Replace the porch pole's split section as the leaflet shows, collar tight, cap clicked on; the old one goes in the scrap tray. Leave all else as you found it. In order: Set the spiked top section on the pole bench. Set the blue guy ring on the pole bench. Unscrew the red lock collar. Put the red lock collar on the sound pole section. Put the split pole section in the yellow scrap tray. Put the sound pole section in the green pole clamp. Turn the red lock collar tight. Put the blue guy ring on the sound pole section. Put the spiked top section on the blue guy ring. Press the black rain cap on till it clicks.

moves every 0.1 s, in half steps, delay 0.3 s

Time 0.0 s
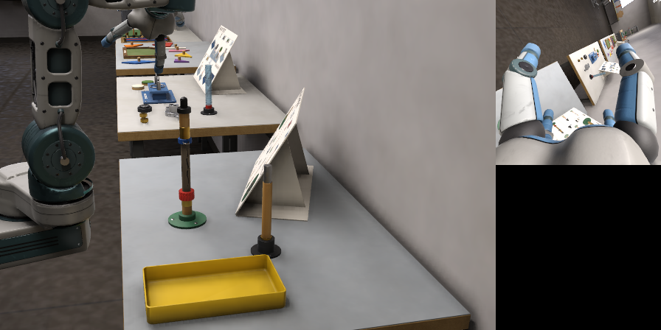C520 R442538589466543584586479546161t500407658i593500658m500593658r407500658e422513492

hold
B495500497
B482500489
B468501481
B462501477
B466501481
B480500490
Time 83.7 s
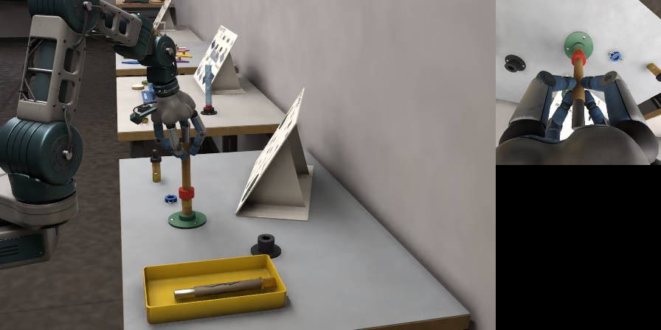C520 R464609581521596516511481598020t500481656i519500657m500519657r481500656e420517513

Rt500494501i506500501
Ri503500501m500503501r497500501
Rr498500501
hold
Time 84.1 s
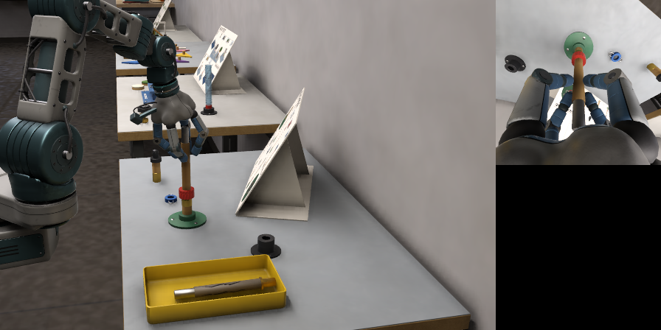C520 R464610581521596516511481598035t500473657i527500656m500527657r473500656e420517513

Rm500501500
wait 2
R497510497512500486500t500488500i512500500m500512500r488500500
R494524495522496472500t500483500i517500500m500516500r483500500
R494540489529484467500i514500500r486500500
R497558492526466470500
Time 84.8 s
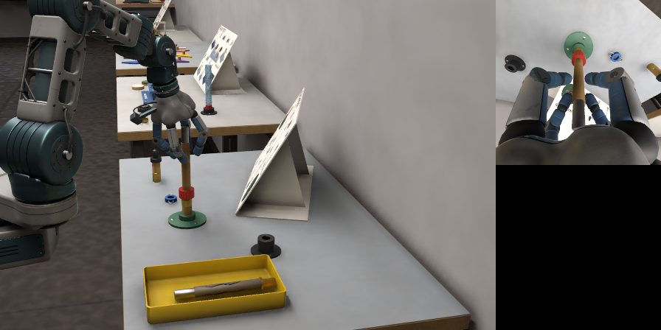C520 R464610582524595519510478597045t500468657i531500657m500532657r468500658e419517511

R501570493517440483500
R504572493507416495500
R508560494499404502500e575532502
R511544496496398502500t500504500i495500500m500495500r505500500e588544503
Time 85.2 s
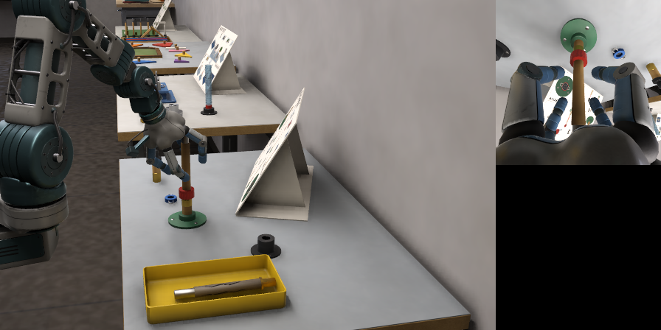C520 R464621581534584542481462591072t500454657i545500657m500545657r455500658e417517507

R510534498499396502500
R510530498500396503500t500504500i495500500r505500500
R509524502499396502500t500504500i496500500m500496500r504500500
R509514505497398500500t500501500m500498500
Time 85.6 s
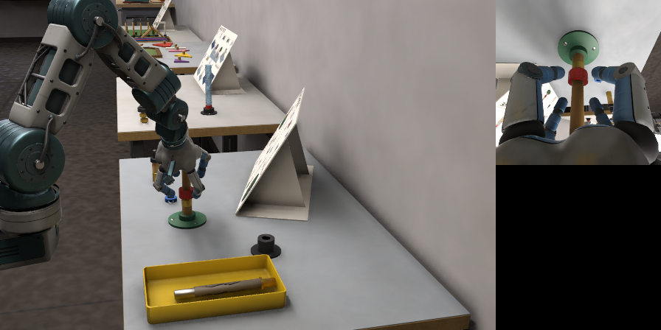C520 R464632580498586552426464557066t500457657i542500657m500542657r458500658e434525509

R507510504499406502500t500504499i492500498m500492498r508500498
R507510504502418504500t500501500i498500500m500498500r503500500
R503508503503438505500t500504499i494500498m500494498r507500498
R502504501503458505500t500508501i492500501m500493501r508500501
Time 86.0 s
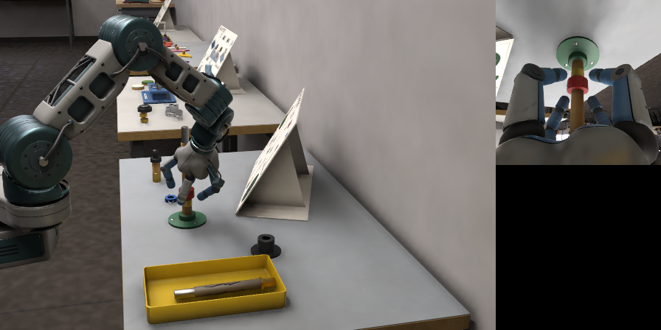C520 R465635581464586536407464493059t500460657i537500657m500538657r463500657e452537518

R502502501502480504500t500510501i492500501m500491501r503500501
R502502501502494501500t500509501i498500501m500498501r498500501
Ri497500501m500500501r497500500
R498500499t500502498i495500498m500494498r507500498
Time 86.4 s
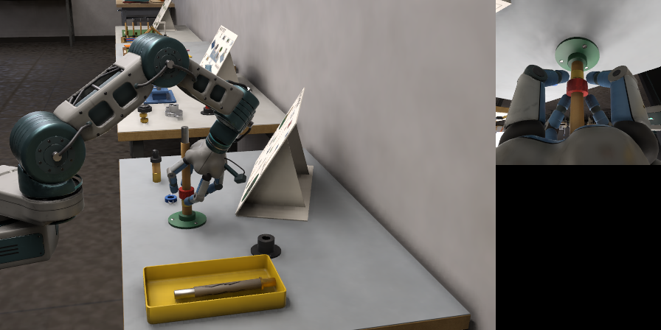C520 R465636581451584523416462462043t500469658i529500657m500530657r469500658e460544525

Rt500506496i489500495m500487495r514500495
R498500499499508502500t500508496i488500495m500485494r516500495
R498500499500520500500t500507497i490500496m500489495r512500496
R498498496500536500500t500507498i489500496m500487495r513500496
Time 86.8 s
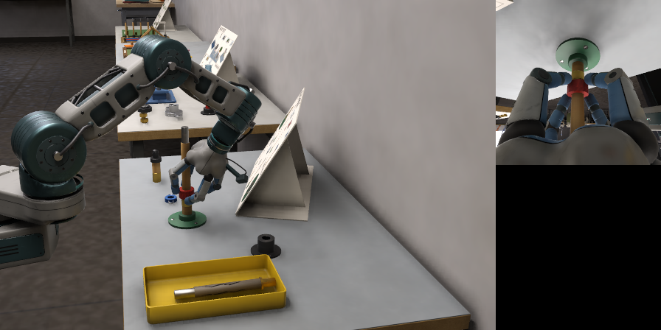C520 R465637581451584523416462462040t500471657i527500657m500529657r469500657e460544525

R497498495500554500500t500508497i487500495m500486494r514500495
R495500496502570501500t500509497m500485494r515500494
R494500495502582501500r515500494
R493498496500590500500e426452457
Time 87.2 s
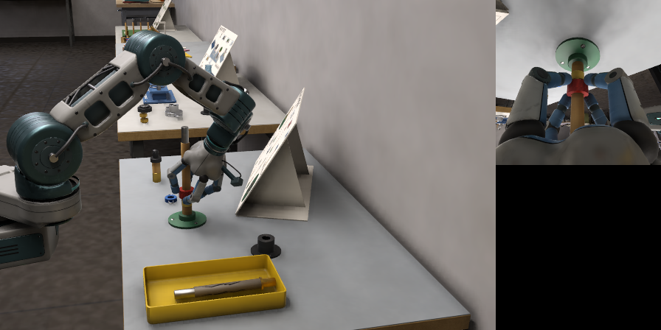C520 R465637581458584534409462484038t500471657i527500657m500528657r470500657e455540519

R493498496500592500500e423458467
R491500498500592500500
R493500499500590500500
R493500499500590500500
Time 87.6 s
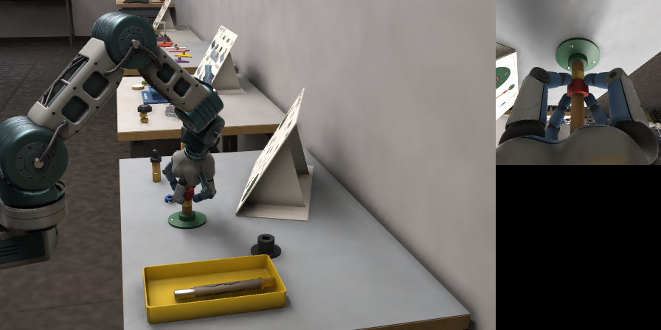C520 R464637580487584553417462541038t500471657i527500657m500529657r470500657e441530511

R492500501500590500500
R493502502499590502500
R495500503499592502500e442500551
R495500503498592499500
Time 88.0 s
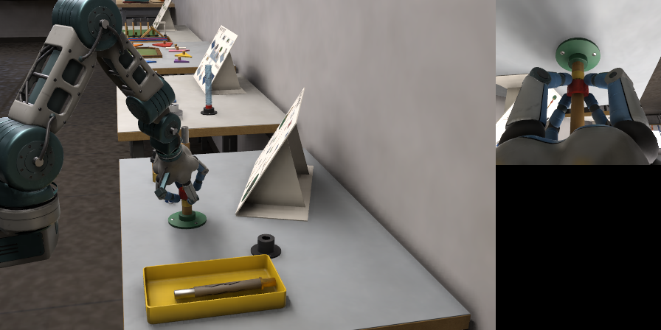C520 R464637581522584550460461583038t500472657i527500657m500529657r470500657e426523514

R496500505500592497500i487501495m501484493r515501494
R498500506500592497500
R499500504498594499500i487501494m501484493r515501494
R500500506500594500500i486501494m501484493r515501494
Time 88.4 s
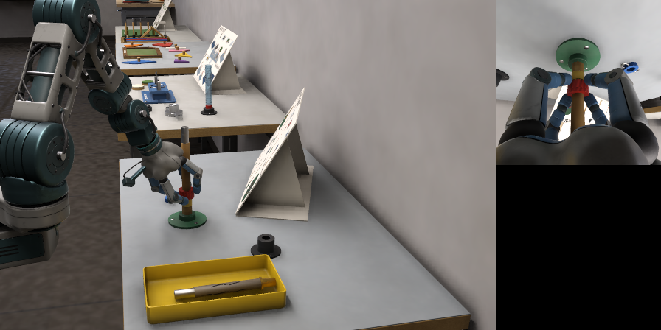C520 R463637581548584525520461590038t500472657i527500657m500529657r470500657e416525526

R502500504501592498500i486501494m501484493r515501494e502548576
R502500504500592497500i486501494m501484493r515501494
R503500503498592499500i486502494m502484493r515501494
R505500504498590499500t500507497i486502494m502485493r514502494
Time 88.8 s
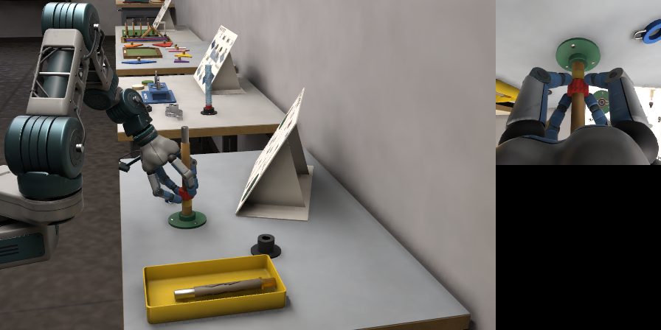C520 R463637582553584490572462558038t500472657i527500657m500529657r471500657e414533542

R504500501498590499500i486502494m502484493r514502494
R504500501500586500500i486502494m502484493r514502494
R506500500500578500500i486502494m502484493r514502494
R504500498498562499500i486502494m502484493r514502494
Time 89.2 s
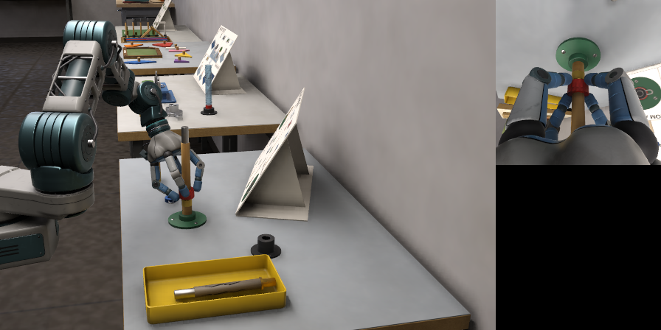C520 R464637582535584459592462501038t500472657i528500657m500529657r471500657e421543559

R501500498498546499500i486502494m502484493r514502494
R500500497499530502500t500504499i493501498m501492497r507501498
R500500497499516502500t500499500i500500501m500499500r500500501
Rt500498500i502500500m500502500r498500500
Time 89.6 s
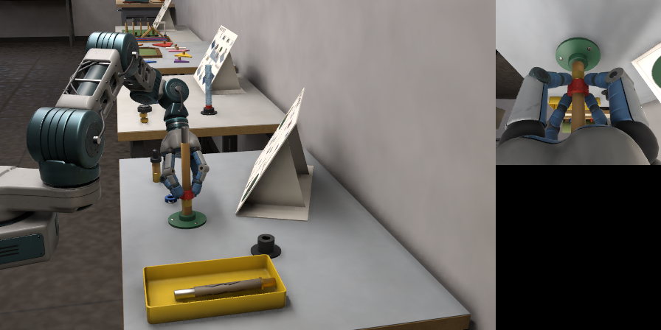C520 R464637583513584447582461458038t500472656i528500657m500529657r471500657e429548567

Rt500496500i504500500m500504500r496500500
R500502497500500500500t500492500i508500499m500507499r492500499
Ri508500500m500507500
Rt500496501r496500500
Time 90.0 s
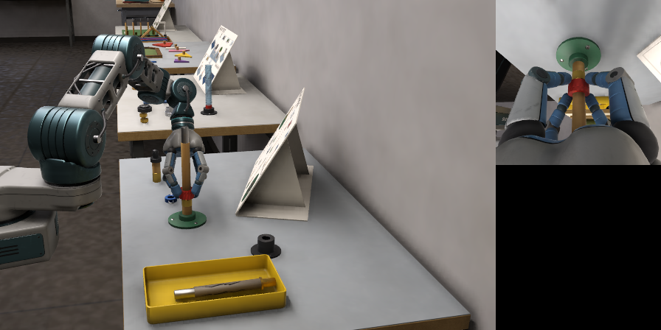C520 R464637582508584446579461452043t500469657i531500657m500531657r469500658e430549568

Ri502500500
hold
R500498500499492502500
R500498500499478502500
R497500500500458500500
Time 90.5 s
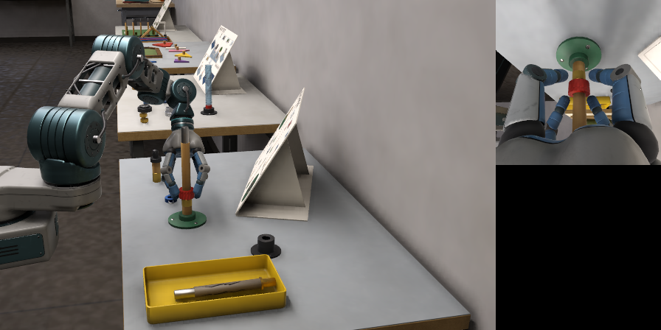C520 R464637582508584446578461452057t500462658i538500657m500538657r462500657e430549568

R495500496500440500500e462480464
R494498495500424500500
R494498495500410500500
R494498495500402500500
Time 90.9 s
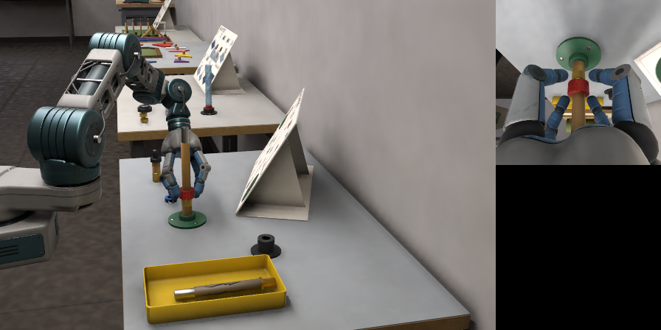C520 R464637582519584449587462470057t500462658i538500657m500538657r462500657e425546564

R494500492502402501500
R495500493502402501500
R497498492502400501500
R499498492502400501500
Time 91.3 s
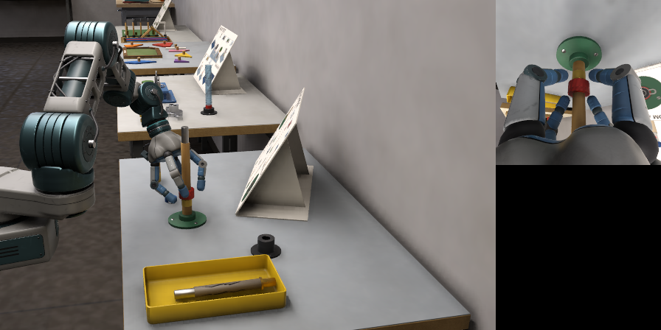C520 R464637582547584471587462531057t500462658i538500657m500538657r462500657e416537549

R502500491502402501500
R504500493502402501500e518468412
R505500491502400501500e533472414
R508498491502400501500e549484426
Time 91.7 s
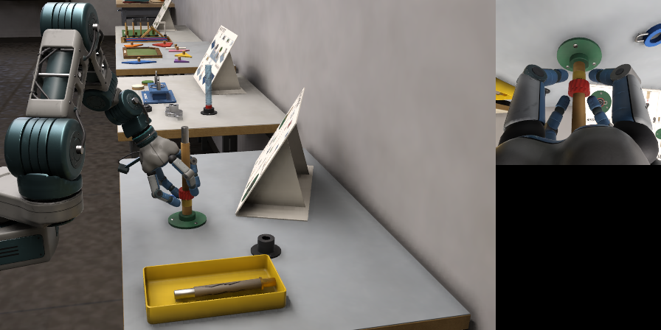C520 R463637581553584510544462581057t500462658i538500657m500538657r462500657e415527531

R510500495502402501500e558492434
R511498496502402501500
R513496498503400503500
R514498499503398503500
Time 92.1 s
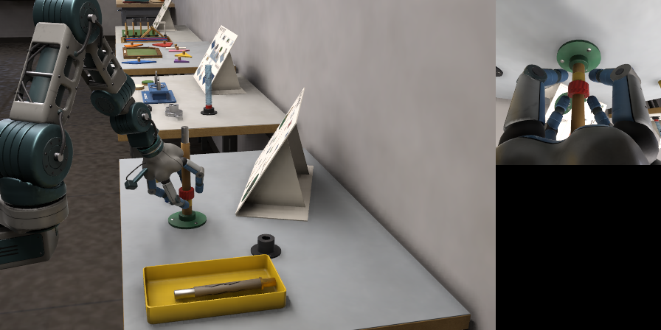C520 R463637580533584542479463590057t500462658i538500657m500538657r462500657e423523516

R516498500502398501500
R514500502500398503500
R513500503500398503500
R512502505500404503500
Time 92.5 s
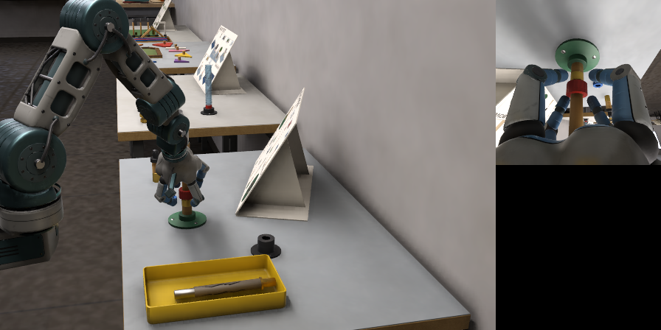C520 R464637580496584554424462553057t500462658i538500657m500538657r462500657e439529511

R510502504500414500500
R506502502500432500500t500511500i489500500m500488500r511500500
R506502502499450502500
R504502501497468500500t500503499i497500499m500497499r504500499
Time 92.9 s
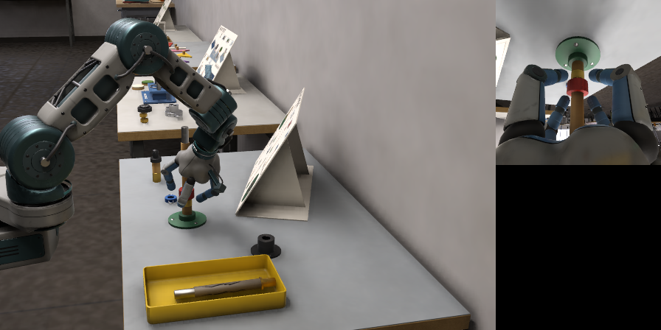C520 R465636581461584539408462491057t500462658i538500657m500538657r462500657e455539519

Rt500508496i488500495m500488495r514500494
R498502499500504500500t500516491i477500488m500475487r526500486
R500500497500520500500t500521489i470500483m500468482r533500481e489496479
R500498494500538500500i471500485
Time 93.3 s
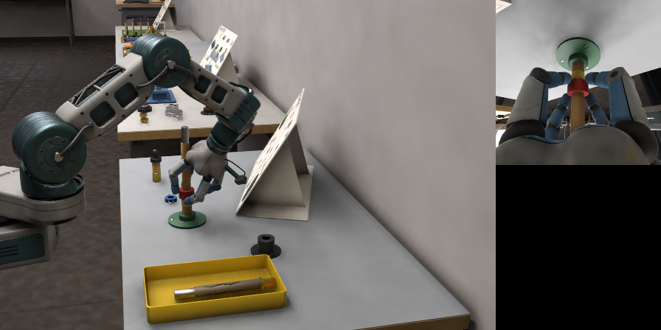C520 R465637581451584523416462461042t500470657i530500657m500531657r469500658e460544525

R498498493500556500500t500519491i472500485r532500482
R495498493502570501500t500518492
R495498493502582501500
R494498495502590501500
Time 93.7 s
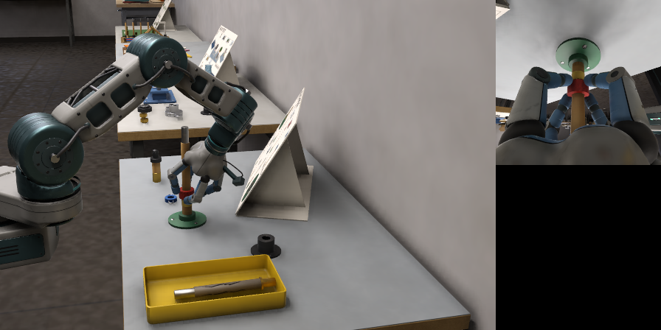C520 R465637581457584532410462478036t500473655i527500655m500528656r471500656e455541519

R494498495502594501500
R493498496502594501500
R493498496502592501500
R491500498500592500500e426468512
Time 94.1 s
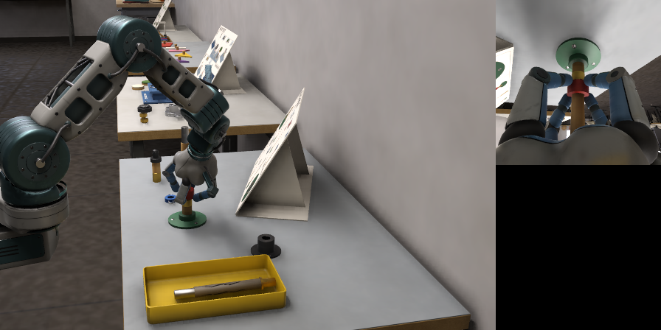C520 R465637581483584551413462533036t500473655i527500655m500528656r471500656e442530511

R493500499500592500500e426476523
R493500499502592501500
R493500502502592501500
R495498503501592498500
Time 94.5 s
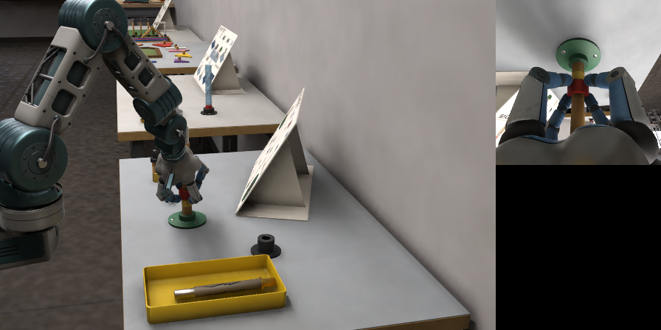C520 R464637581518584551453462580036t500473655i527500655m500528656r471500656e426524514

R495498503500594497500
R496498505501594496500e464532572
R499498504503594497500
R499498504503592497500
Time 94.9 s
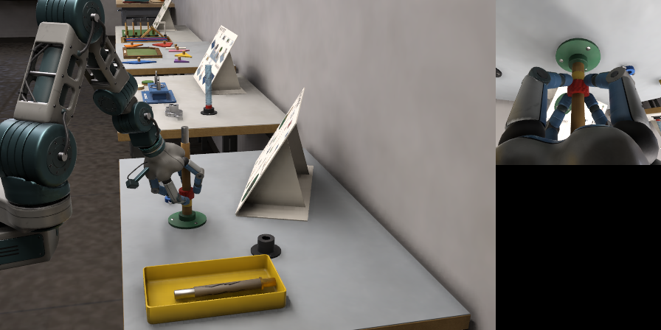C520 R464637581545585529512462592036t500473655i527500655m500528656r471500656e417525527

R500498506500592497500
R502498504500592497500
R502498504500592497500
R503498503500592497500
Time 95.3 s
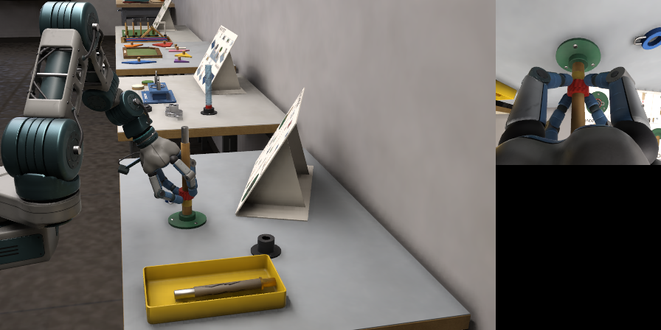C520 R464637582553585494567462564036t500473655i527500655m500528656r472500656e415533543

R505498504498592496500
R503498503497586497500
R504498501498576499500
R503498500498562499500
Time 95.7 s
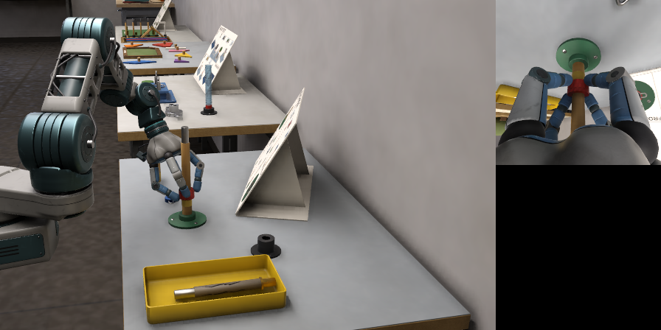C520 R464637582538585462592463508036t500473655i527500655m500528656r472500656e421542559

R503498500498546499500e526528525
R501498498498530499500t500509497i485501494m499484493r517501493
R500498497498516499500t500500499i501500500m500500499r501500500
R498500499t500498500i502500500m500502500r498500500
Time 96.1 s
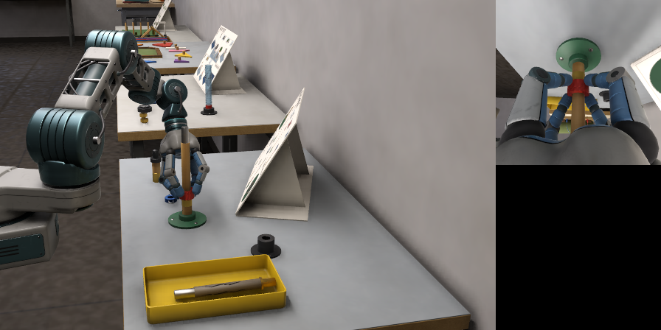C520 R464637582513584448584462461036t500473655i527500655m500528656r472500656e429549567

Rt500496500i503500500m500504500r496500500
Rt500496500i503500500m500503500r496500500
R500500500498500499500r497500500
Rt500499500i502500500
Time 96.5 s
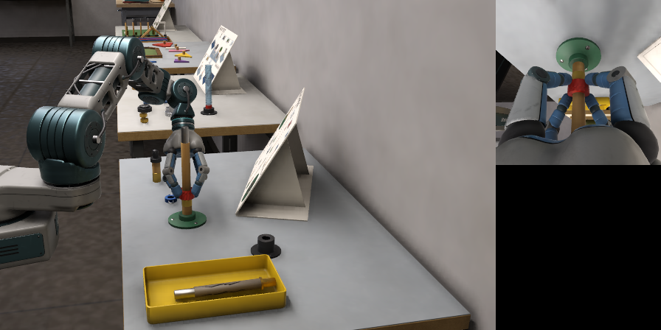C520 R464637582508584447579462452041t500471655i530500655m500531656r470500657e430550568

Rt500499500m500502500r498500500
R501500498500498500500t500497501i503500501m500503501r497500500
R500500497500486500500t500496502i504500502m500504501
R497500497500470500500r497500501
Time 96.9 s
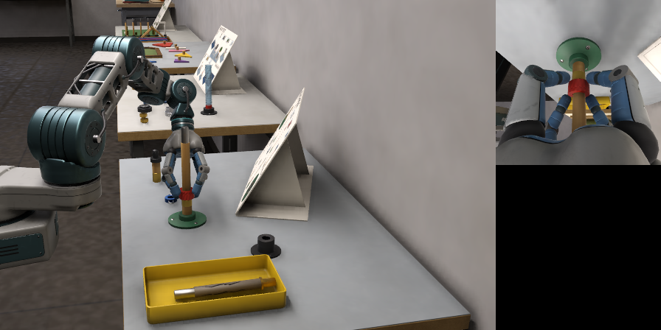C520 R464637582508584446579461452047t500467655i533500656m500533656r466500657e430550568

R496498499500448500500t500498501i503500501
R494498498500432500500
R494498495500416500500t500499500m500501500
R494500495500406500500
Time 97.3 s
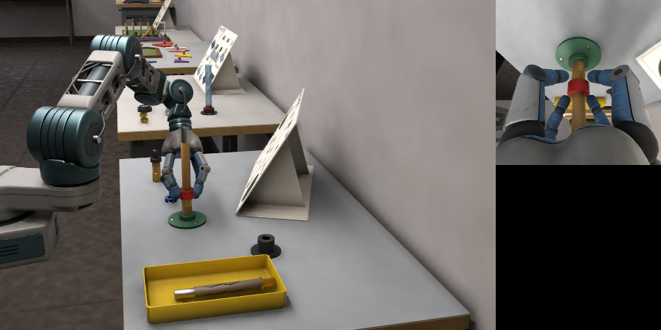C520 R464637582516584448585461465054t500463657i536500657m500537657r463500657e426547565

R494500495500402500500
R495498493502400501500
R497498492502400501500
R498498490502402501500e487458406
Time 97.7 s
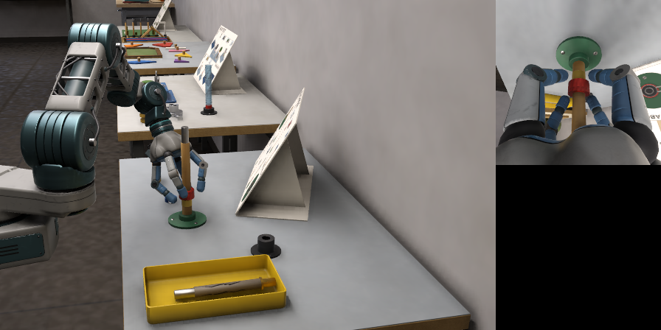C520 R464637582544583467589461522056t500462657i537500657m500537657r462500658e417538552

R499500492500402500500
R502500491500400500500
R505500491502400501500
R507500492500402503500
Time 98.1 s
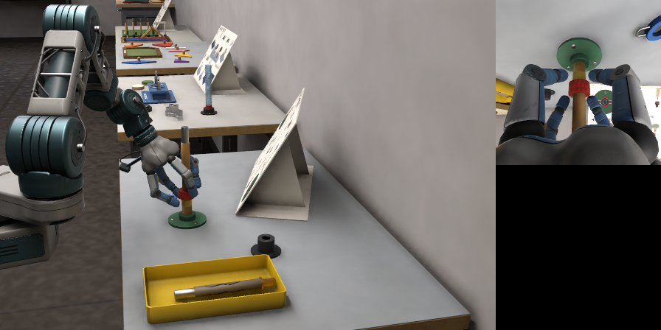C520 R464637581554584505552462577057t500462657i538500657m500538657r462500658e414528533

R508498494500402503500
R511498496502400501500
R514496496503400503500e576518447
R514496499503400503500e578536462
